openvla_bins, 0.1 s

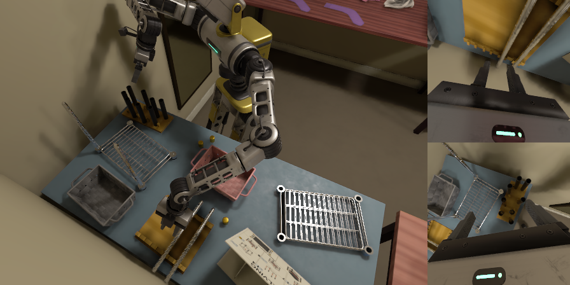R -319 -298 980, -48 53 70, -8 -82 57, 110. L -154 301 827, -28 76 58, 88 44 -16, 38. Base. Camera 986, -2 -57 -82

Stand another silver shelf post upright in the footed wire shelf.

128 128 128 128 128 128 255 129 134 134 120 135 130 87 128 128 128
